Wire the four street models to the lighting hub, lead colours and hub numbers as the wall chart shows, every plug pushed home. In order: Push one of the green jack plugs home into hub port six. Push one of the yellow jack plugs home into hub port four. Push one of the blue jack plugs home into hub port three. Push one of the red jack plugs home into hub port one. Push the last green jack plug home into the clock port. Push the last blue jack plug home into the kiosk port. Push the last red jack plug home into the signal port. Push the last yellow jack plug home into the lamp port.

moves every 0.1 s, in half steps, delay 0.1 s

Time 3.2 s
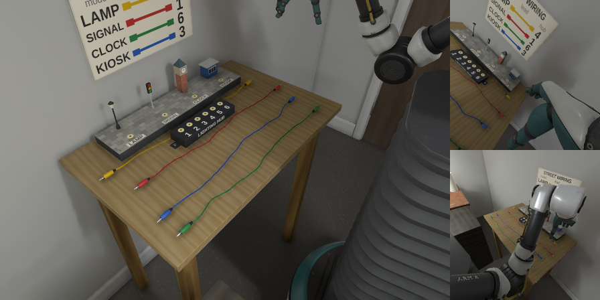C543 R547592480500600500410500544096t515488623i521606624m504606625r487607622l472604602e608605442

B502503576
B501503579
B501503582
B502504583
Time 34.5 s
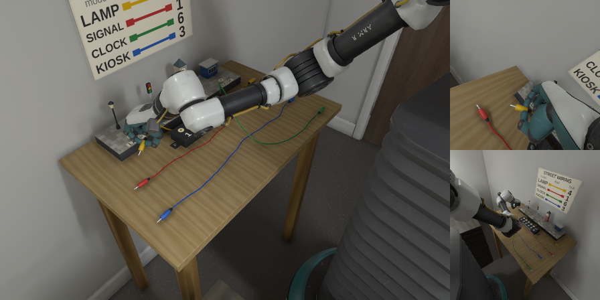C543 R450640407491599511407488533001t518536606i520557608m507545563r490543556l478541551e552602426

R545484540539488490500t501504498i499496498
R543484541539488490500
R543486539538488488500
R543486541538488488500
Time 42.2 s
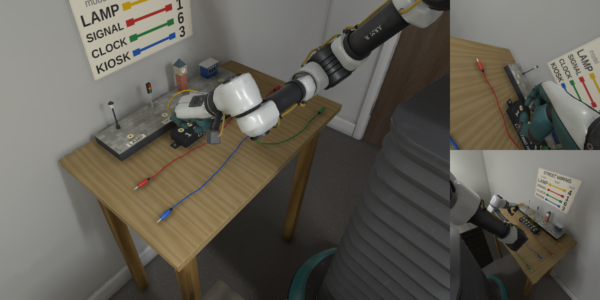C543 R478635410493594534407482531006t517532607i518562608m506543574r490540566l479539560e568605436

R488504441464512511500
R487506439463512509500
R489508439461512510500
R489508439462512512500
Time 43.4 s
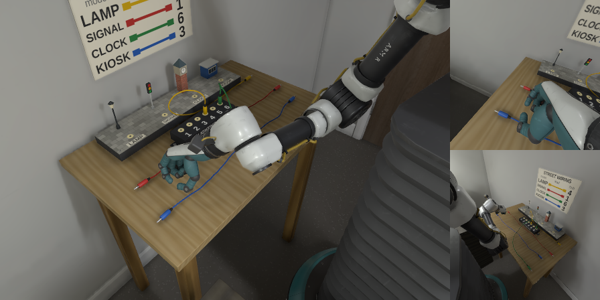C543 R470647371472590466421499562006t517532607i518562608m506543574r490540566l479539560e573617412

R499528486
R501510494
hold
hold
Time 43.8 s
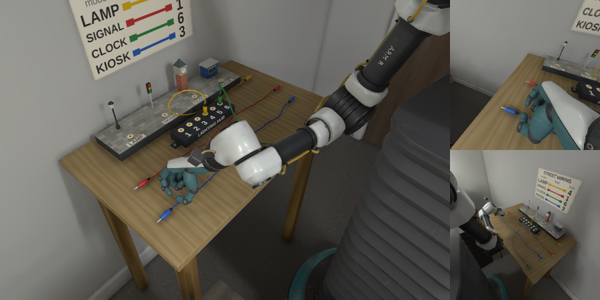C543 R469652369470588464422500563006t517532607i518562608m506543574r490540566l479539560e574618408

R493504487
R484514475
R478526470
R484532475500500500500
R490532484
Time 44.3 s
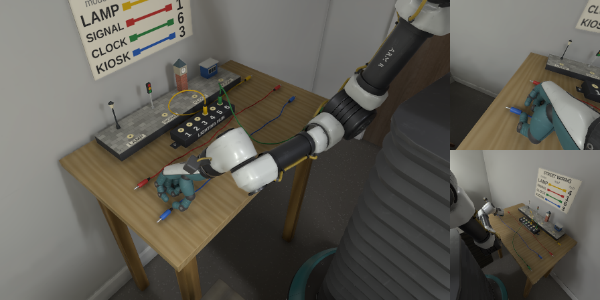C543 R466656365471588464422500563006t517532607i518562608m506543574r490540566l479539560e572619401

R499524494
hold
R502502500
hold
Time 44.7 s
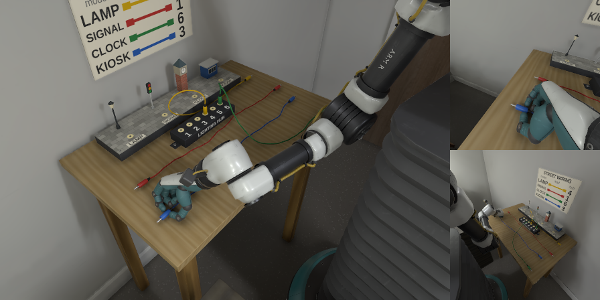C543 R465660363470588464422500563006t518532606i518562608m506543574r490540566l479539560e572619400

hold
Rt500504500i501495500
hold
Ri501495500
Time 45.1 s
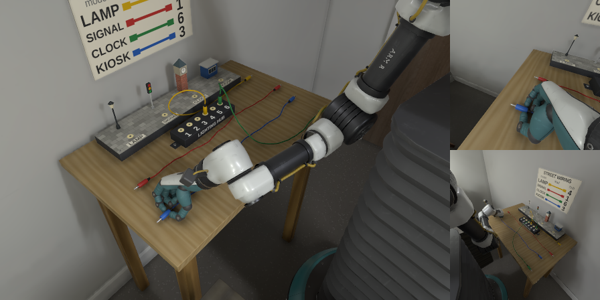C543 R465660363470588464422500563002t518534606i519559608m506543574r490540566l479539560e572619400

R502500500t500498500i499500500
Rt500502498i500497498m500500499r500500499l500500499
Rt500506496i501493496m500500497r500500497l500500497
Rt501510495i502491495
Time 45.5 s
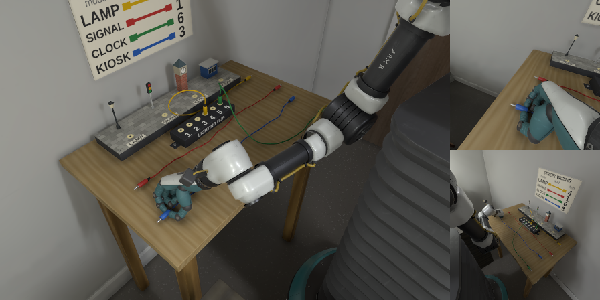C543 R465660363470588464422500563000t518535605i519557607m506543573r490540565l479539559e572619400

Rm500500497r500500497l501500497
Rt501509496i502491496m500500497r500500497l501501497
Rt500508497i501492497m500500497
Rt500504499i500495499m500500497r500500497l500500498
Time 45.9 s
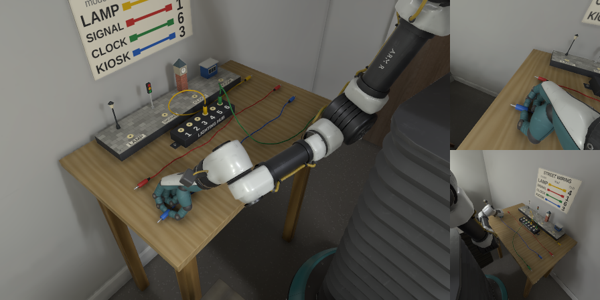C543 R465660363470588464422500563000t518536605i520557607m506543569r491540561l479540555e572619400

Rt500505498i500494498m500500497r500500497l500500498
Rt500507497i501493497m500500497l500500498
R502490501502500500500t501508496i502492496m500500497r499501498l500501498
R503470503505498497500t501509495i502491495
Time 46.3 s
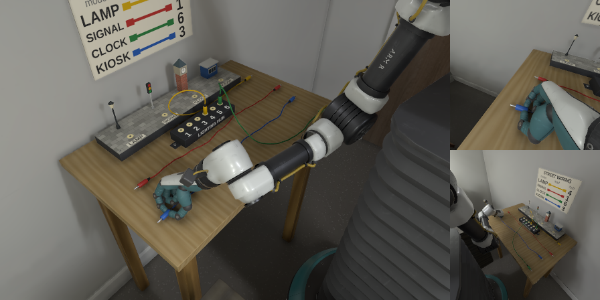C543 R465660363471588464422500563000t518535606i519557607m506543566r491540558l479540553e572619400

R505446511513496495500t501508496i501492496m500501498l500501499
R509432527522494490500t500505498i499495497r500501499l500501499
R514432542532492486500t500503498i499496498
R516442550535490483500t500505498m500501499r500501499
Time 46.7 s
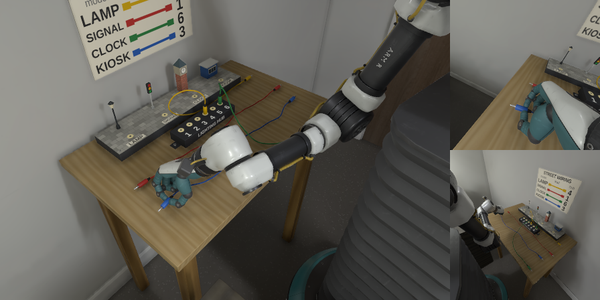C543 R467649369477594475420496559000t518535606i519557608m506544563r490542557l478542551e569618402

R518452555537490483500t501506497i501495497r500502499
R518462557537490483500t501507496i501494496
R518468557537492483500t501508496i501492496
R518474557537492483500t501507497i501493497
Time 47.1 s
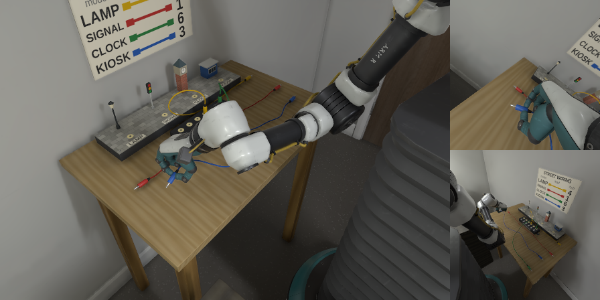C543 R471642381490599498415492552001t518535606i519557607m506545563r490543556l478542551e565615407

R516478558535492483500t501504498i501497498
R516482558535490483500
R514484556535490483500
R514484556537490483500
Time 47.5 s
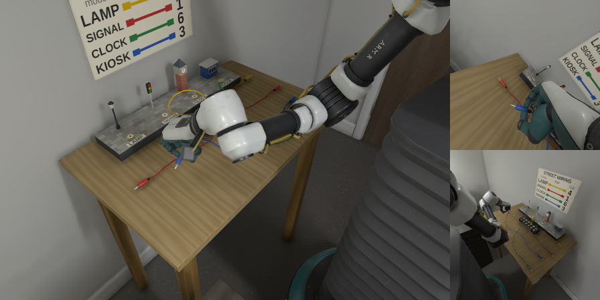C543 R474638394501598522411491545001t518535605i519557607m506545563r490543556l478542551e563614411

R514484556537492483500
R514486558537492485500
R512488557535490485500
R510488559535490483500
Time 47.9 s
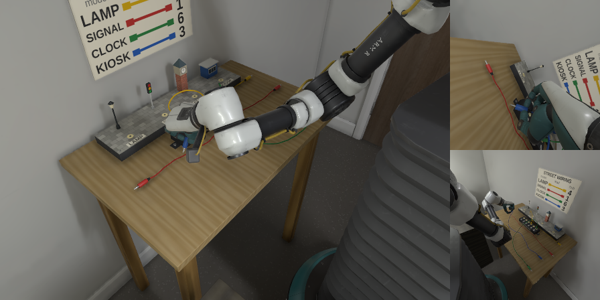C543 R477636406509589545407490537001t519535605i519557607m506545563r490543556l478542551e562612415

R510488559537492483500
R511490561537492483500
R511492561535490485500
R510494566535490485500
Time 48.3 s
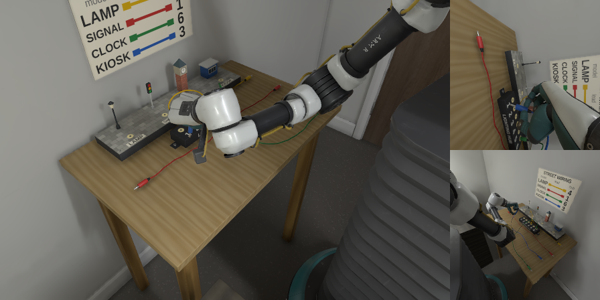C543 R478634418515576564405493530001t519535605i519557607m506545563r490543556l478542551e562611419

R509498572537490483500
R508502576537492483500
R505508577534492486500
R503518578524494490500
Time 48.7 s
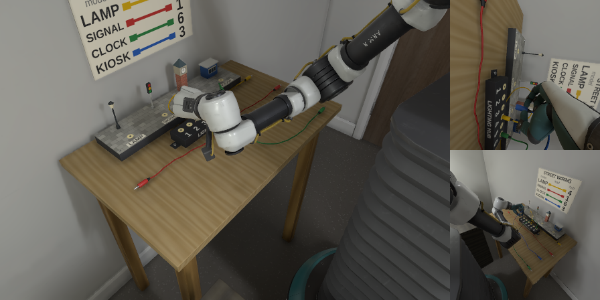C543 R480634435518554583402498522001t519535605i519557607m506545563r490543556l478542551e564608429

R501528570517496492500
R498534550
R496530526502498500500
R496516509
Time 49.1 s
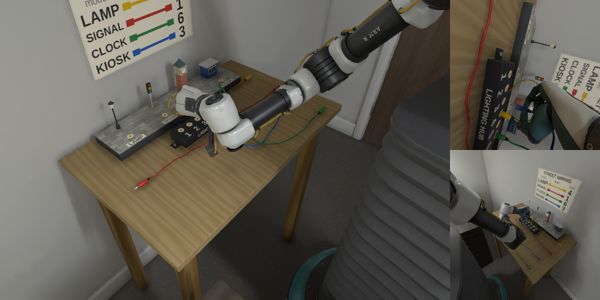C543 R480639446518547587402500520001t519535605i519557607m506545563r490543556l478542551e566605433

hold
hold
hold
Rt500504499i500495498
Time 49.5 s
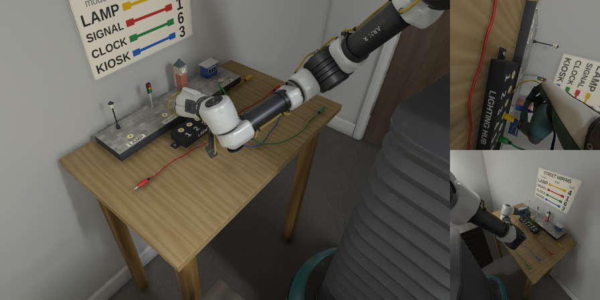C543 R479641446517547587402500520001t519535605i519557607m506545563r490543556l478542551e566605434

hold
R499496496
hold
hold
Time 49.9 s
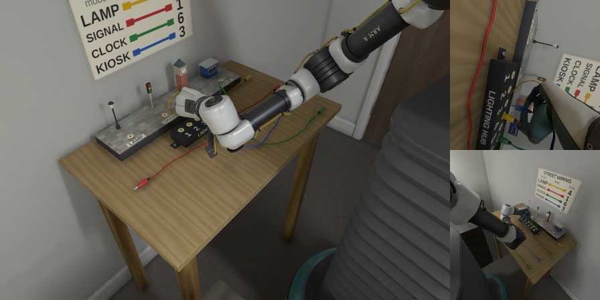C543 R479641446517547587402500520001t518535606i519557608m506545563r490543556l478542551e566605434

hold
R501502498499500502500
R501506498499500504500
R502508500499500504500
R502506500
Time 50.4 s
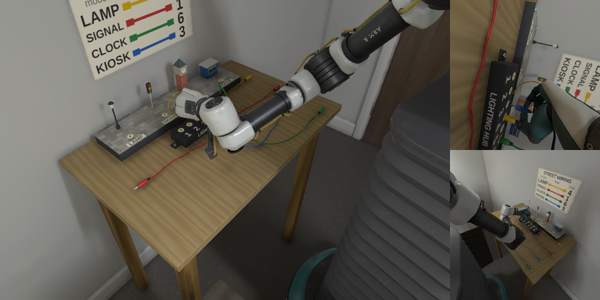C543 R479642446516548586402498520001t518535606i519557608m506545563r490543556l478542551e566606433

R501506498
R501506498
R501506498
R501504498
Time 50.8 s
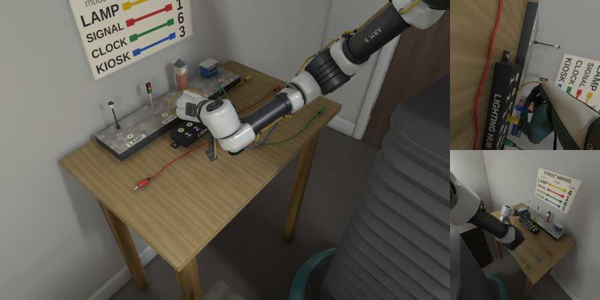C543 R479644446516548586402498520001t518535606i519557608m506545563r490543556l478542551e567606432

hold
Rt501505498
Rt501506497i501494497
Rt501507497i501493497
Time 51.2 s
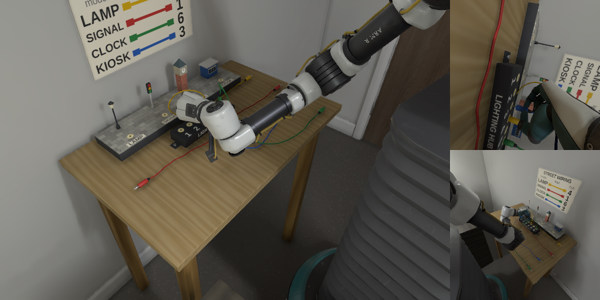C543 R479644446516548586402498520001t518535606i519557608m506545563r490543556l478542551e567607432

Rt501508496i501492496
R502500501t502515492i503486491m500500501r500499501l500500501
Rt504524484i505478483
R502502501t504527481i506475480
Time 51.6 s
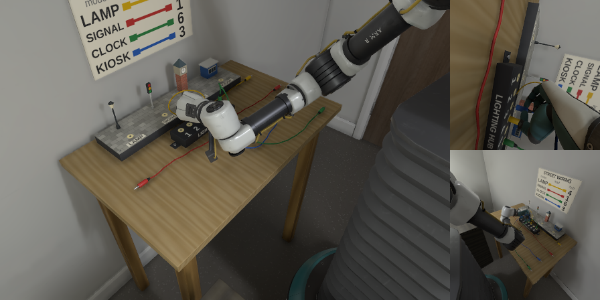C543 R479644446516548586402498520000t518536606i519557608m506545563r490542557l478542552e567607432

R500506502t504528480i506475479r499501500l500500499
R502510501r499501499
R502514500i506474478m500500499
R504516499i507474478r500500499
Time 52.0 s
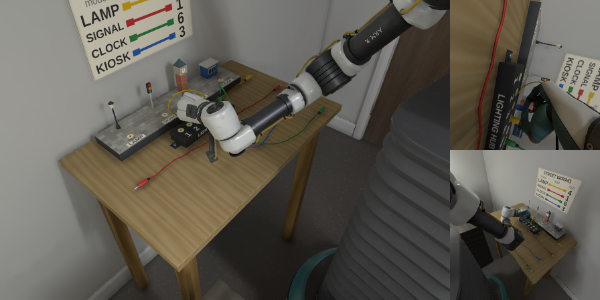C543 R479646446516548586402498520000t517537606i518557608m506545563r489543556l478542551e567607432

R506520499
R506522501
R506524501
R506522501
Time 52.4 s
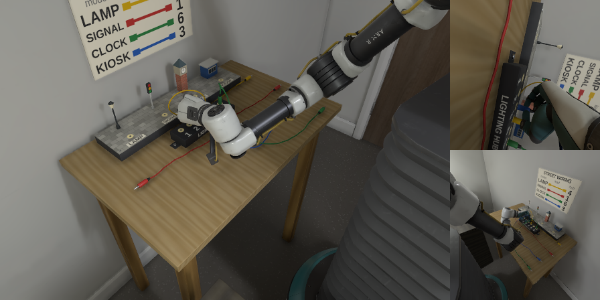C543 R479648446515548586402497519000t514538605i518558608m506545563r490543556l478542551e567608431

R506518501
hold
hold
R504508499
R502502500
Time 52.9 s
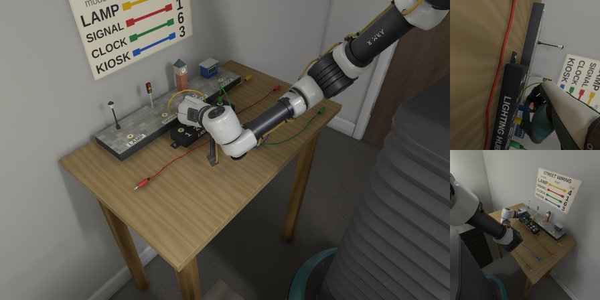C543 R480648446515548586402496519000t514538605i518558608m506545563r490543556l478542551e568608430

R501496498
R501490498
hold
hold
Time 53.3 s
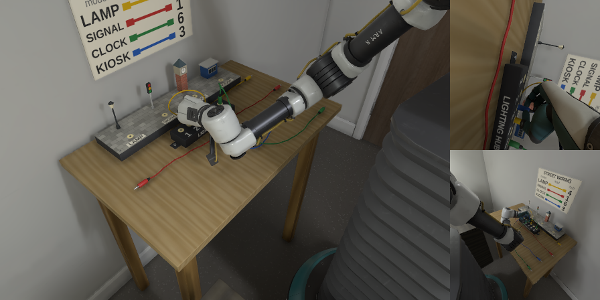C543 R479648446516548586402498520000t515538606i518557608m506545563r490543556l478542551e567608431

R501492498
hold
hold
R500494498t502515491i503485491
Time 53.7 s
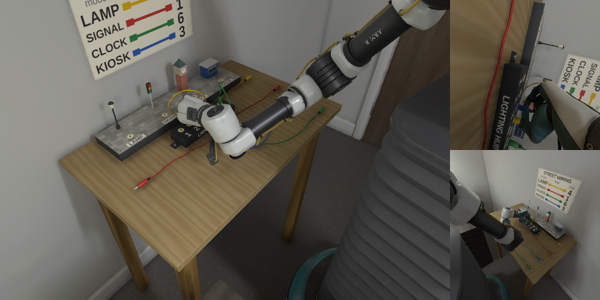C543 R480647446516548586402498520000t516538606i518557608m506545563r490543556l478542551e567608431

R500496498t499500500i500499500
Rt500498500i500502500
R501496498t500496500i499504500
R499482488496500501500t500496500i499504499
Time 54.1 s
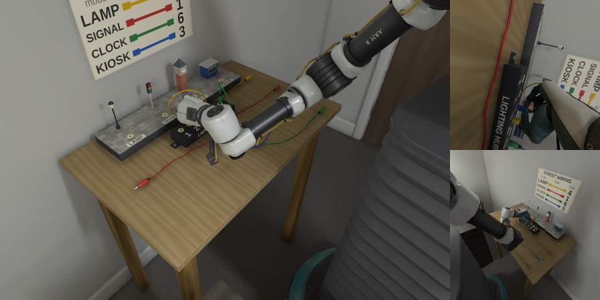C543 R479647446516548586402498520002t516535606i518560609m506545563r490543556l478542551e567608431

R494466475493502504500
R488454462483506508500m500499504r500499502l500499501
R487454456472508513500t501499500m500498507r500498506l501498505
R483456455465510517500m500499508r500499505l501499504
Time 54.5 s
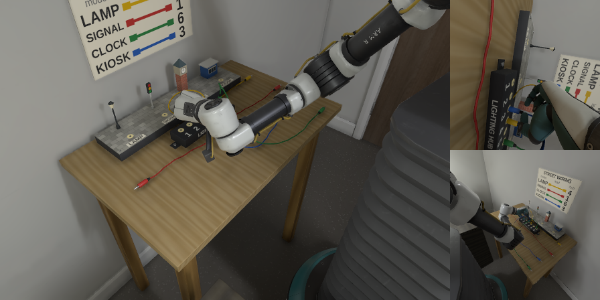C543 R477640440516558580403495523006t516532606i518562608m506544566r490542558l478540552e565606431

R481464455463512517500m500500506r500499503l501498504
R479472456464512519500m500500505r500500502l501498503
R479478456464512519500m500500502r500500502
R477484458464510519500m500500502r500500502l501500502
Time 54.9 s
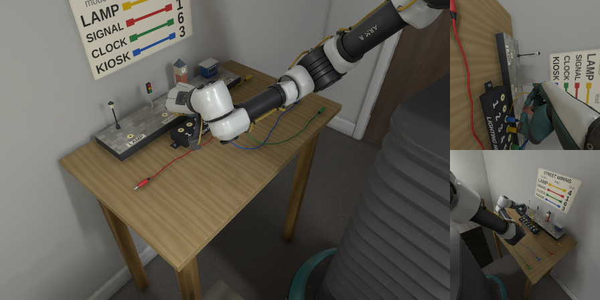C543 R474636431513575564405490531006t517532606i518563608m506543573r490541562l479538557e561604432

R477488458463510517500r500500502
R477492458463510517500r500500502
R477494456463512517500r500500502l500500501
R477498458464512519500
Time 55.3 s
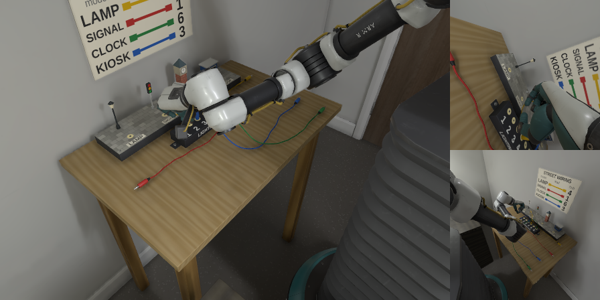C543 R469635423507590543409488541006t517532606i518563608m506543574r490541564l479538558e558602432

R478502460466510519500r500499501
R478504460464510519500l500501501
R479504458463510517500
R479506458463510517500
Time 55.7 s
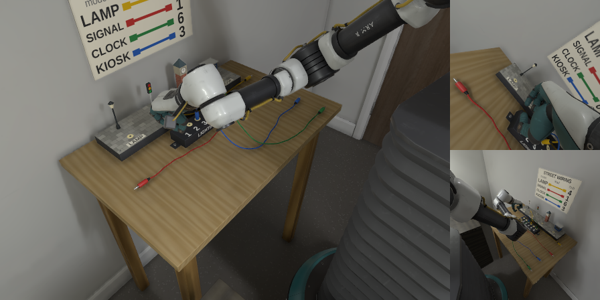C543 R463637413496599516415488552006t517532606i518563608m506543574r490540566l479539560e556601432

R479510458464510519500
R479514458464512519500
R479516456464512519500
R479520456463512517500
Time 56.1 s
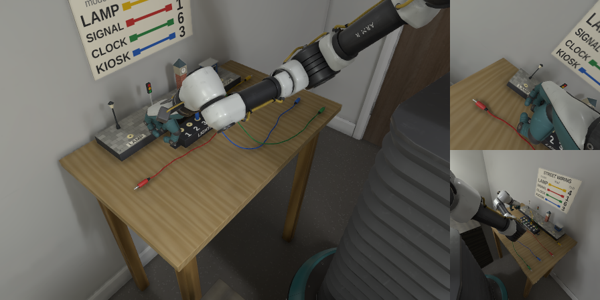C543 R458639403484598492421492560006t517532606i518563608m506543574r490540566l479539560e557603431

R479526458463510517500
R482534459466510519500
R483540463467510518500
R489544472476506512500
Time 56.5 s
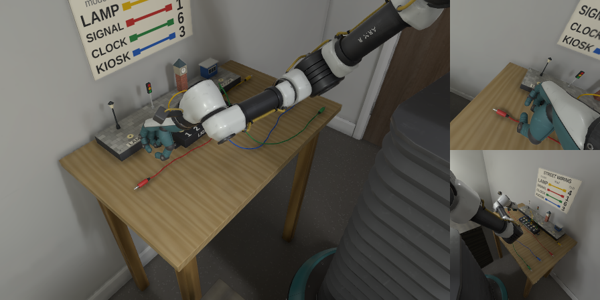C543 R453646395471591471426498567006t517532606i518563608m506543574r490540566l479539560e560606426

R493542481487504507500
R498526492495502503500
hold
hold
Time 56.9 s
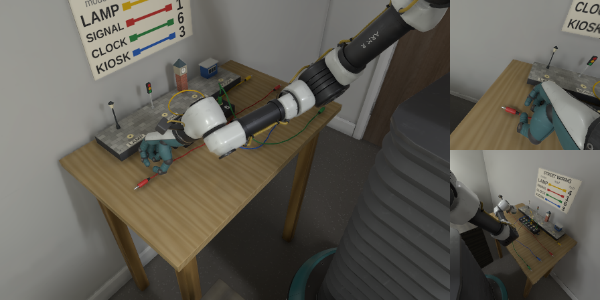C543 R452652392468588466427500569006t517532606i518563608m506543574r490540566l479539560e561609423

hold
hold
hold
R490504486
R480514476500498500500
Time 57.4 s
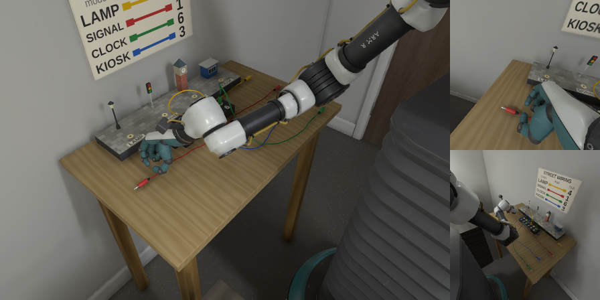C543 R452652392468588466427500569006t517532606i518563608m506543574r490540566l479539560e561609422

R476526471
R482532478
R490530486
R499522494
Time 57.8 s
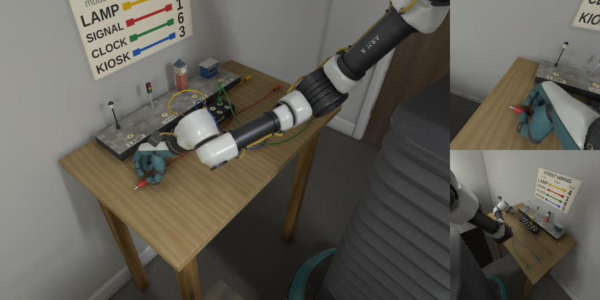C543 R448658388469588465426501568006t517532606i518563608m506543574r490540566l479539560e558611415

R502510500
hold
hold
Rt501505500i501495500
Rt500505500
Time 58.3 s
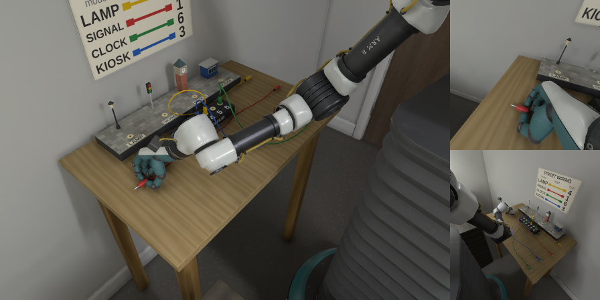C543 R447660387468588465426500568006t517532606i518563608m506543574r490540566l479539560e558611412

hold
Rt500497500i500499500
Rt500501498i500496498m500500499r500500499l500500499
Rt501506497i501492496m500500497r500500497l501500497
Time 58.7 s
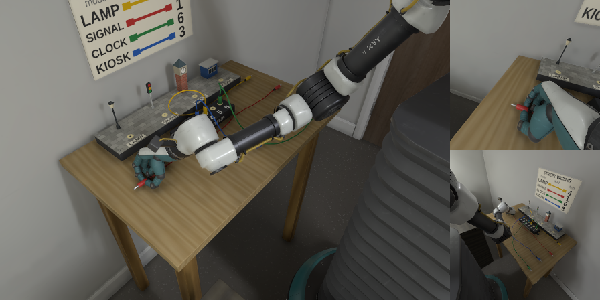C543 R447660387468588465427500568001t518535606i519559608m506543574r490540566l479539560e558611412

Rt501510495i502491495
Rm500500497r500500497l501501497
Rt501508497i501493497m500500497r500500497l501500498
Rt500505498i500495498m500500497l500500498
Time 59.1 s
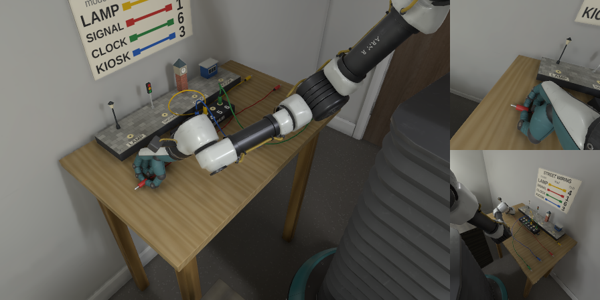C543 R448660387468588465427500568000t518535605i520557607m506543570r490540562l479540556e558611412

Rt500503499i500496499m500500497r500500497l500500498
Rt500505498m500500497l500500498
R502490500504498499500t501507497i501494497m500500497r500501497l500501498
R502474500510496498500t501508496i501493496m500500497l500501498
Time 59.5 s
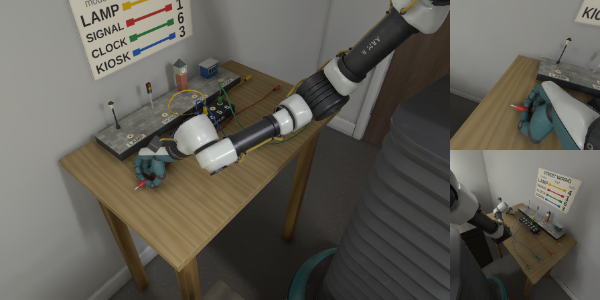C543 R448660387468588465426500568000t518535606i519557607m506543566r490540559l479540554e558611413

R503456503517492494500t501507497i501494497m500501498r500501498l500501498
R508444506527488491500t501504498i501496498m500501498r500501498
R511444512533486490500l500501499
R514448515536486487500m500501499r499501499
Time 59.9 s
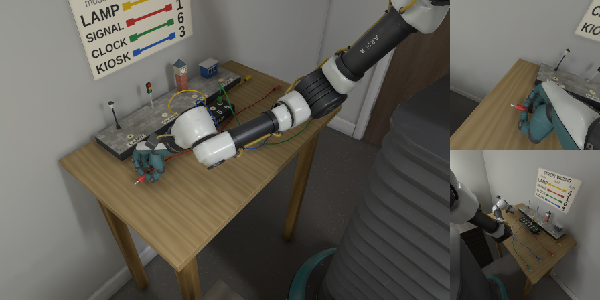C543 R448654389473593473423496564000t518536606i519557607m506544564r490541557l478541552e557610414

R517454518538486487500t500504498r499502499
R519458520538484487500
R522464521536484487500
R520468524536486487500
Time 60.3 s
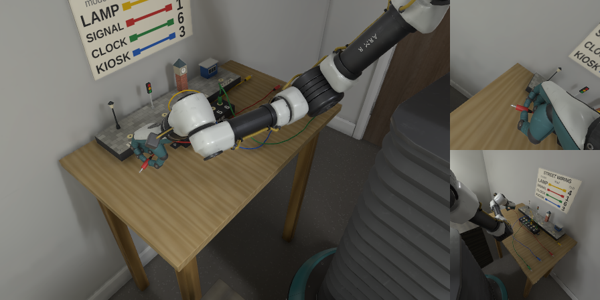C543 R452645394484599498416487552001t518535606i519557607m506545563r490543556l478542551e555609414

R521472528536486487500
R521476528536484487500
R524480529536484487500
R524480529538484488500
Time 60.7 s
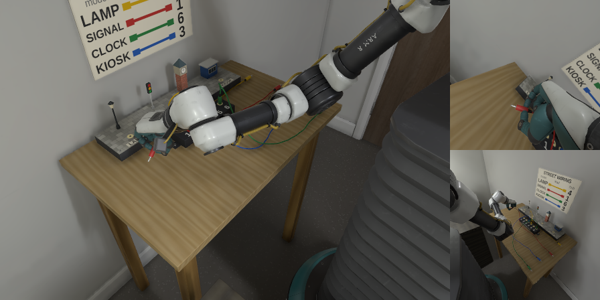C543 R456640399491598518410484541001t518535606i519557607m506545563r490543556l478542551e555609415

R522482530538486488500
R520484530536486487500
R520486532536486487500
R521486534536486487500
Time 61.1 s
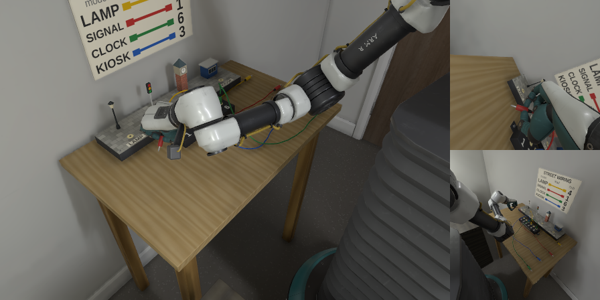C543 R461637407497590544405484526001t518535606i519557607m506545563r490543556l478542551e557609416

R519488534536486487500
R517486535536484487500
R517490537538484487500
R518492539538484487500
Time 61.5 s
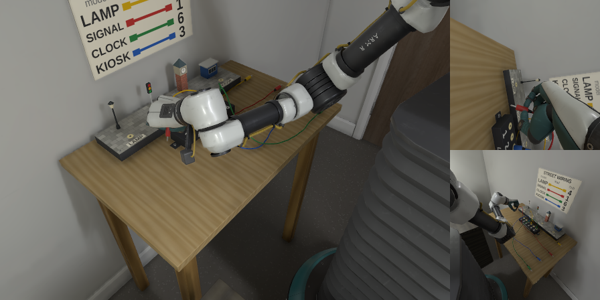C543 R464634415498576565401488512001t518535606i519557607m506545563r490543556l478542551e559609419

R516496541536486487500
R515500546536486489500
R514508548534486489500
R512518549533486490500
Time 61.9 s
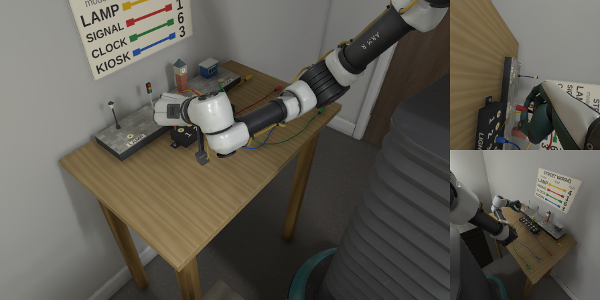C543 R467634425497558581400495500001t518535606i519557607m506545563r490543556l478542551e563609424

R506528542523490492500
R499538531
R497532519504498499500
hold
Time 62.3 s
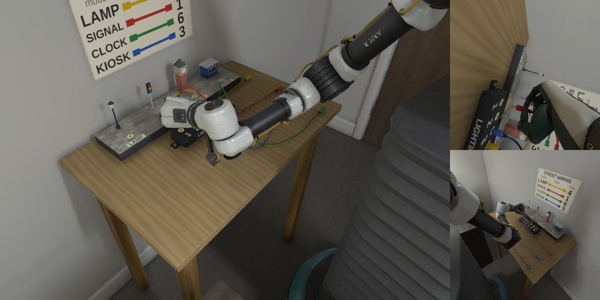C543 R467638432494547588400500494001t518535606i519557607m506545563r490543556l478542551e565609427

R500502500500500500500
hold
hold
hold
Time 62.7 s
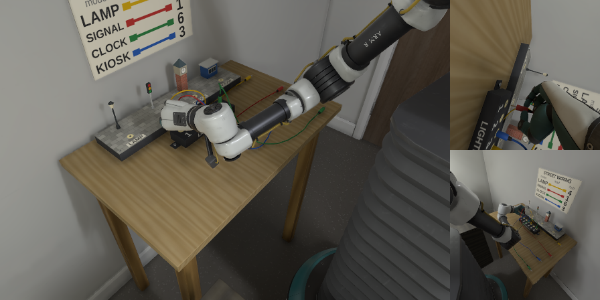C543 R467641433494547588400500494001t518535606i519557607m506545563r490543556l478542551e565609427

R502502500499500506500
R504508499499500511500
R504510499500500508500
R502508500
